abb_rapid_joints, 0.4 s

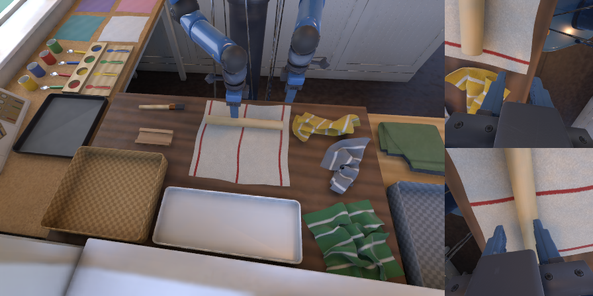R joints -39 -5 101 0 -97 -50, 336 -10 893, 0 0 -100, 100 -2 0, 44. L joints -10 -27 123 0 -95 -80, 264 184 910, 0 0 -100, -100 -1 0, 40. Torso joints 816. Base. Camera 858 51 1540, -47 -12 -87, -13 99 -6
T_ROB_R: MoveAbsJ [-38.7,-4.6,101.5,0.0,-96.6,-50.2], vmax, fine, tool0;
T_ROB_R: g_MoveTo 44.4;
T_ROB_L: MoveAbsJ [-9.5,-27.3,122.6,0.1,-95.4,-80.0], vmax, fine, tool0;
T_ROB_L: g_MoveTo 40.2;
Set_torso [815.8];
Set_base [0.0,0.0,0.0];

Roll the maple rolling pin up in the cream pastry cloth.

T_ROB_R: MoveAbsJ [-35.7,-13.0,108.7,-0.1,-95.5,-53.3], vmax, fine, tool0;
T_ROB_R: g_MoveTo 39.9;
T_ROB_L: MoveAbsJ [-12.3,-27.8,119.2,0.1,-91.4,-77.3], vmax, fine, tool0;
T_ROB_L: g_MoveTo 39.3;
Set_base [0.0,-0.1,0.0];
